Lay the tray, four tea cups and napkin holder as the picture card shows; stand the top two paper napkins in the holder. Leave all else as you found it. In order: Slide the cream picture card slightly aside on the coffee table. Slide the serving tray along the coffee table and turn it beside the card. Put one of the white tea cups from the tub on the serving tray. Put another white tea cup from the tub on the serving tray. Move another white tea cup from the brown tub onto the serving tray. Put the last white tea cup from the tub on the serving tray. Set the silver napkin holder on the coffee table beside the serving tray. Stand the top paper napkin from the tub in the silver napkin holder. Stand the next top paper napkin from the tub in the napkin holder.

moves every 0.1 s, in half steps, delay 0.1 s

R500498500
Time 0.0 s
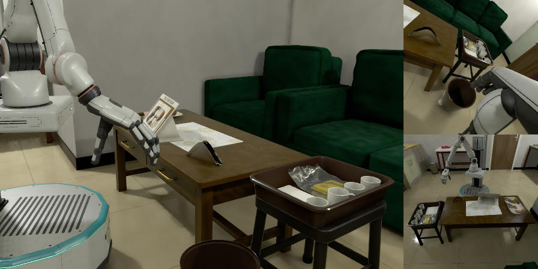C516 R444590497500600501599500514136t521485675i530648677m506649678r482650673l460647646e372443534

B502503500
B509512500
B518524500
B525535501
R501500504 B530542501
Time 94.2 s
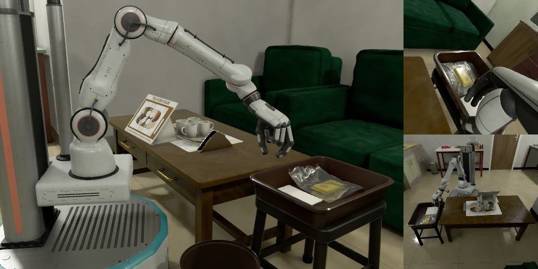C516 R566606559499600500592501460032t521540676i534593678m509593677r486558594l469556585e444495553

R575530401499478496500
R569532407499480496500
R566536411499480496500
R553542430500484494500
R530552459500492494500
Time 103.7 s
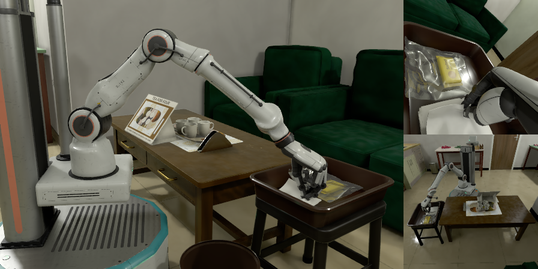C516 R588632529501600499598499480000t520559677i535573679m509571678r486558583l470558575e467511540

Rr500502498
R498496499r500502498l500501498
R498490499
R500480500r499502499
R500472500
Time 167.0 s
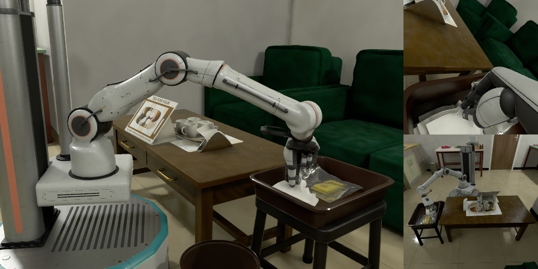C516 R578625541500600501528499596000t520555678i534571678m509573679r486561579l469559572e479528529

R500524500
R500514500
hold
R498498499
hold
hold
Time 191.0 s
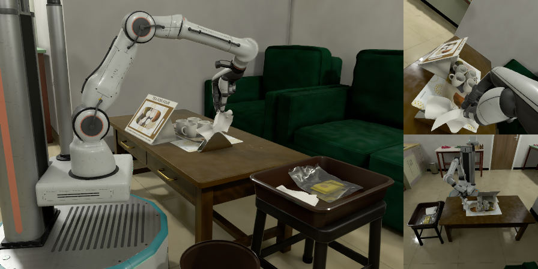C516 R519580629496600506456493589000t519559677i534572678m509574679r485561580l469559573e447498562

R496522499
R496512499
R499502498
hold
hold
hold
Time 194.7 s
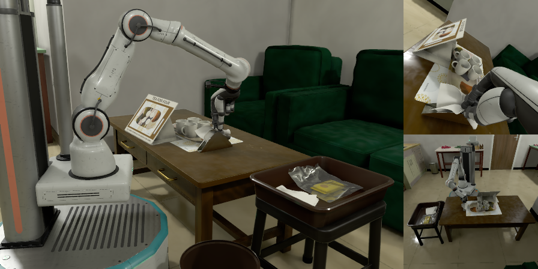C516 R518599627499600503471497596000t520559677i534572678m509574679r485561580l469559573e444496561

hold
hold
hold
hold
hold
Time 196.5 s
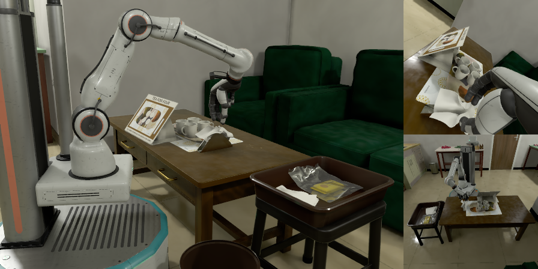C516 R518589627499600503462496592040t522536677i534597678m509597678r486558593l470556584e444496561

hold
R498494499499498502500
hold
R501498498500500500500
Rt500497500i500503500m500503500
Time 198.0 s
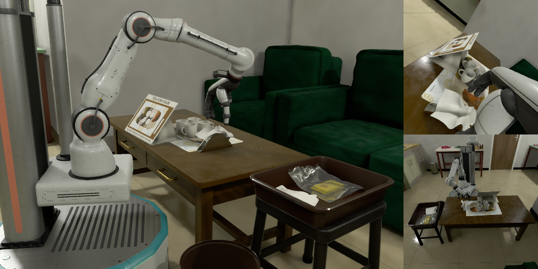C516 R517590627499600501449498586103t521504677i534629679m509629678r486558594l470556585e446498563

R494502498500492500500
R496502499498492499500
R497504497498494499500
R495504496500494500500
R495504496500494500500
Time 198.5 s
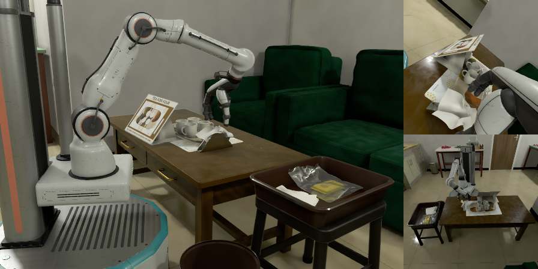C516 R516591627499600501444499583103t521504677i534629679m509629678r486558594l470556585e447498564

R496502499498494499500
R496502499498494499500
R496504499500494500500
R497506497
R499510498
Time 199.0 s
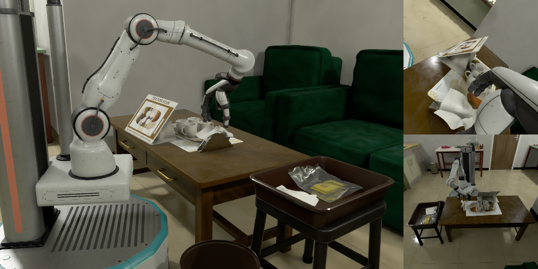C516 R515593627499600500439500579103t521504677i534629679m509629678r486558594l470556585e448499565

R499518498
R498526499
R498532499
R499530498
R501526498
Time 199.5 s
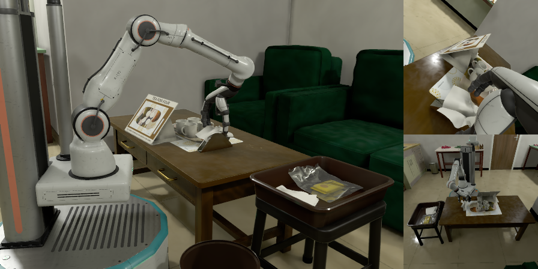C516 R515600627499600500439500579103t521504677i534629679m509629678r486558594l470556585e450500565

R500518500
R498508499
hold
R499498498
hold
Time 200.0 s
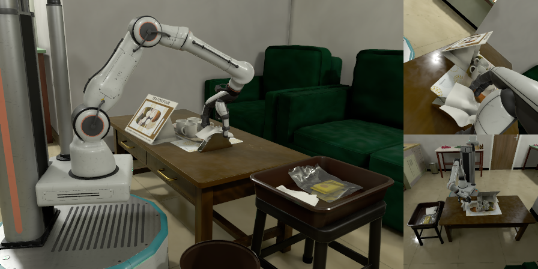C516 R515603627499600500439500579103t521504677i534629679m509629678r486558594l470556585e451501566

Rt500503500i500499500m500497500
Rt500509500i500494500m500492500
Rt500512500i500490500m500488500
Rt500511500i500490500m500488500
Rt500510500i500490500m500488500
Rt500510500i500489500m500488500
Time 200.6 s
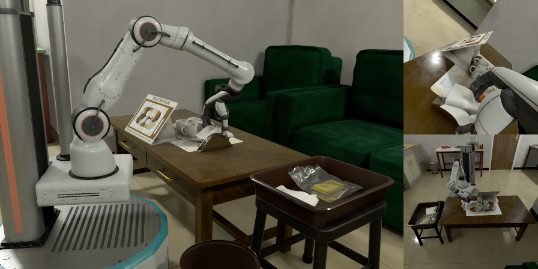C516 R515603627499600500439500579078t521517677i534618679m509615678r486558594l470556585e451501566

Rt500509500i500488500m500488500
Rt500509500i500487500m500488500
Rt500509500i500486500m500489500
Rt500510500i500493500m500494500
Rt500505500m500499500
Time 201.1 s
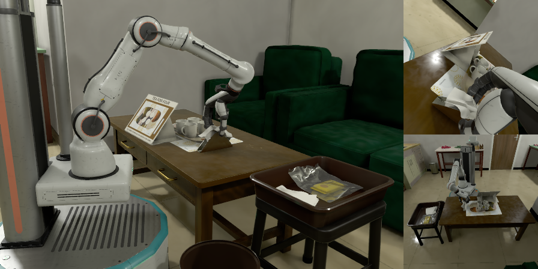C516 R515603627499600500439500579043t521532677i534597679m509596678r486558594l470556585e451501566

Rt500503499i499496499m500497499r500500499l500500499
Rt500501500i500497500m500498500r500499500l501500500
Ri500498500m500499500
Rt500505499i500497499m500498499r500500499l501500499
Rt500502500i500499500m501500500r500501500l500500501
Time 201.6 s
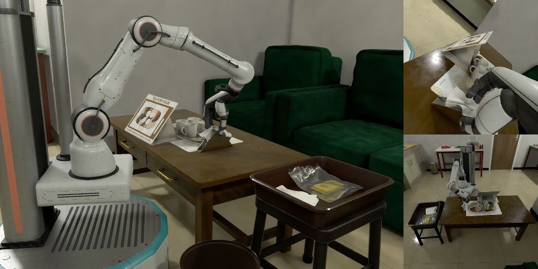C516 R515603627499600500439500579035t522537677i534593678m509593678r486557594l470555584e451501566

Rt500502500i500498500m500499500r500501500l500500501
Rt500505499i500497499m500498499r500500498l500500498
Rt500501500i500501500m500501500r500499500l501500500
R501496498l500500501
hold
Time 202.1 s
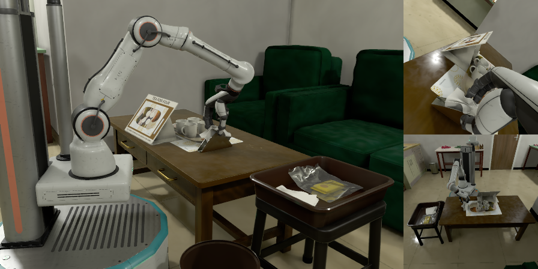C516 R515603627499600500439500579031t522540676i534592678m509592677r486557593l470555584e451501566

hold
R499496498
hold
hold
R501496498
R501494498
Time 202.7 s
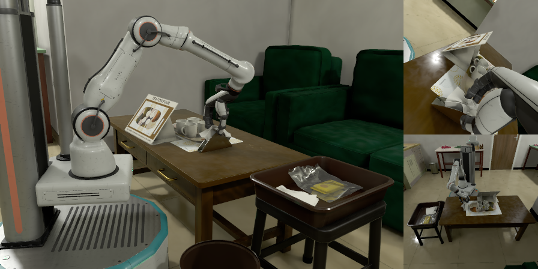C516 R515603626499600500439500579032t522540676i534593678m509593678r486557594l469555585e451501566

R499494498
R499494498
R499492498
R500492500
R500494500
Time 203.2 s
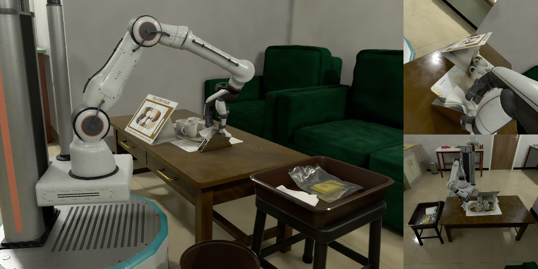C516 R515601626499600500439500579032t522540676i534593678m509593678r486557594l469555585e451501565

R499494498
R499492498
R499492498
R499492498
R499490498
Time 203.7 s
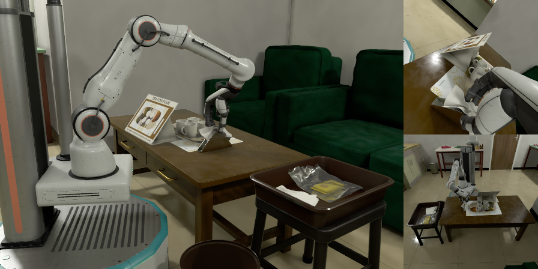C516 R515600626499600500439500579032t522540676i534593678m509593678r486557594l469555585e451501565

R500490500
R500492500
R499494498
R499496498
hold
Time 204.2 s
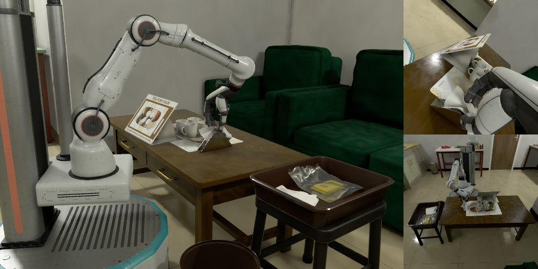C516 R515598626499600500439500579032t522540676i534593678m509593678r486557594l469555585e450500565

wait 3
Rt500504500i500494500m500496500
hold
Rt500504500i500494500m500495500
Rt500503500i500494500m500495500
Rt500503500i500494500m500495500
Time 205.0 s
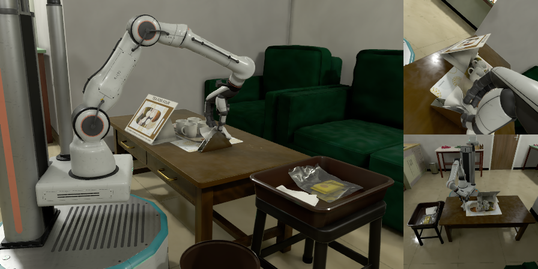C516 R515598626499600500439500579022t522544676i534587678m509588678r486557594l469555585e450500565

Rt500503500i500494499m500495500
Rt499504500i500494499m500495500
Rt499504500i500495500m500495500
Rt500504500i500496500m500495500
Rt500504500i500496500m500495500
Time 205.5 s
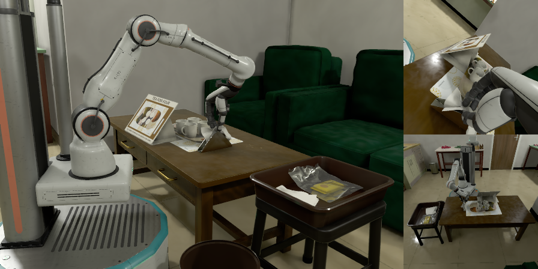C516 R515598626499600500439500579008t521550676i534577678m509580678r486557594l469555585e450500565

Rt500504500i500495500m500495500
Rt500504500i500495500m500495500
Rt500504500i500495500m500495500
Rt500505500m500495500
R501498498t500506500
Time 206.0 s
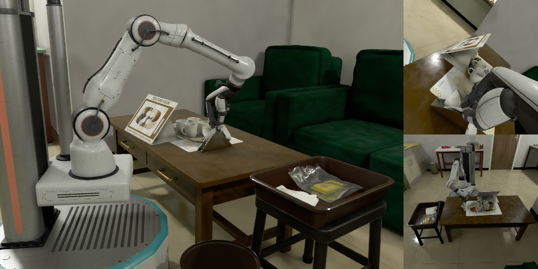C516 R515598626499600500439500579000t521553677i535572679m509573679r486557594l469555585e450500565

Rt500504499i499498499m499497499l501500500
R499498496t501509497i498496498m499494497r500501499l501500498
R499496496t501512496i498494498m499492496r500500496l501500496
R501496496t501514496i498493498m499492496r500500496
Rr500500496l501501496
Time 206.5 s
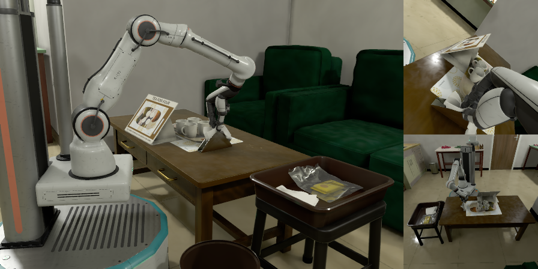C516 R515598625499600500439500579000t521554677i534571678m509573679r486557591l470556582e450500565

R499498498r500500496l501501496
R499496498r500501496
Rr500501496l500501497
R501496498r500501496l500501497
Rr499501496l500501497
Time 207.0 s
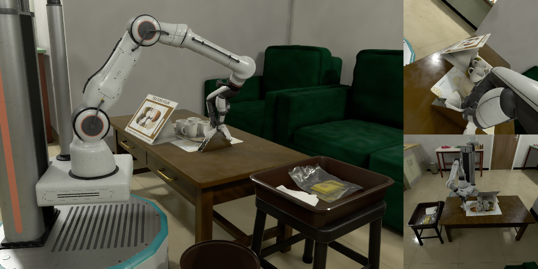C516 R516598625499600500439500579000t521554678i534570678m509572679r486557585l470557577e450500565

Rr499501497l500501497
R499500498r499502498
R499502498r500502498l500501498
R499504498
R501504498r500502499
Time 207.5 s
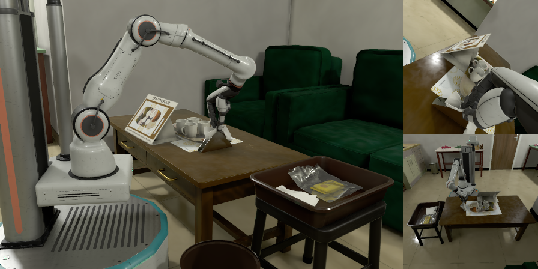C516 R516599625499600500439500579000t521554678i534570678m509572679r486559580l469559573e450500565

R501502498
hold
R499498498
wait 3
R498498499t501512496i498496499m500495497l500500501
R498496501t501503498i499506501m500504499r499500504l502497503
R497494503t501493499i501515501m500515499r500495508l501498506
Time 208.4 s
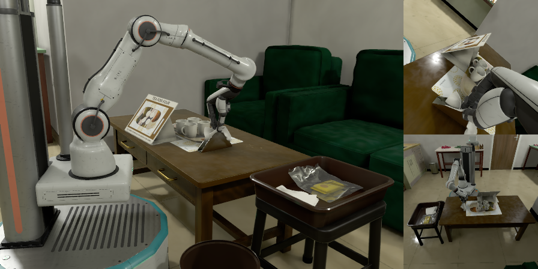C516 R516599625499600500439500579000t521554677i534570678m509573679r486561580l469559573e451501565

R498494501t501489499i500513499m500516499r500498507l501498507
R498492499t500488500i500516499m500513500r500499504l500499505
R498484499t500494500i500510499m500505500r500500503
R498464499r500500503l500500502
R499444498i500501500r500500503l501500502
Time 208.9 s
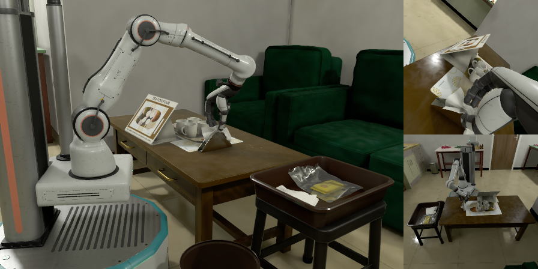C516 R516597625499600500439500579026t521543676i534590678m509590678r486558589l469556581e450500565

R504428493500504500500r500500503l501500502
R510424486500510500500r500500503l501500502
R520424474500520500500r500499502l500500502
R529426462500530500500
R529436462500530500500
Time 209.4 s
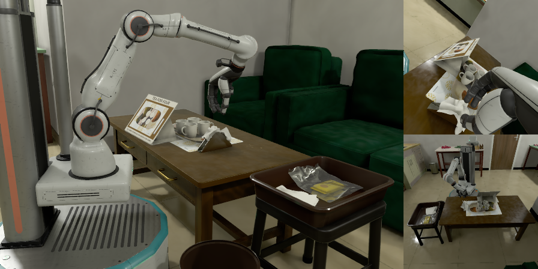C516 R519577621500600500449500586026t522542676i534590678m509590678r486557594l469556584e446497561

R523450471500524500500
R513472485
hold
hold
hold
